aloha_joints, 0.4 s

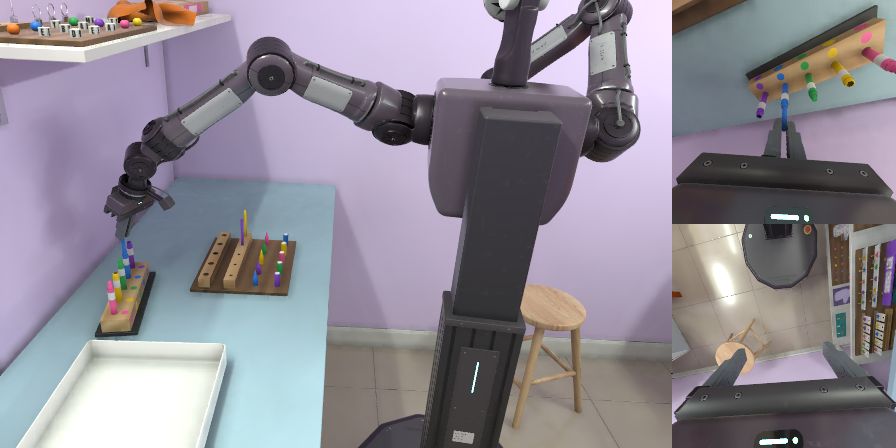R joints 144 2 -132 118 -32 33 -158, 375 -3 243, 0 0 -100, 0 100 0, 110. L joints 43 125 -118 68 -7 28 142, -46 849 169, 9 37 -92, -97 24 0, 7. Torso joints 770. Base. Camera -1087 207 730, 90 11 -42, 14 -99 5
[0.757, 2.188, -2.065, 1.190, -0.126, 0.497, 2.474, 0.06, 2.520, 0.027, -2.312, 2.052, -0.558, 0.577, -2.752, 1.00, 0.770, 0.000, 0.000, 0.000]

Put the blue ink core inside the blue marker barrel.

[0.852, 2.112, -2.182, 1.141, -0.083, 0.458, 2.489, 0.16, 2.517, 0.027, -2.314, 2.053, -0.557, 0.573, -2.753, 1.00, 0.771, 0.000, 0.000, 0.000]
